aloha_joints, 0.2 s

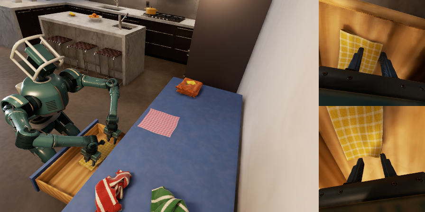R joints 100 30 -121 86 -69 72 -42, 468 -163 748, -20 1 -98, 98 0 -20, 40. L joints 93 15 -110 78 -78 75 151, 486 50 749, -10 1 -99, 100 0 -10, 40. Torso joints 265. Base. Camera 1065 -753 1761, -25 78 -57, 93 37 10
[1.617, 0.261, -1.921, 1.367, -1.366, 1.305, 2.628, 0.36, 1.738, 0.519, -2.110, 1.509, -1.211, 1.255, -0.725, 0.36, 0.265, 0.000, 0.000, 0.000]

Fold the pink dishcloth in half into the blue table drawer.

[1.656, 0.281, -1.910, 1.414, -1.364, 1.316, 2.654, 0.36, 1.788, 0.532, -2.115, 1.548, -1.203, 1.261, -0.706, 0.36, 0.266, 0.000, 0.000, 0.000]
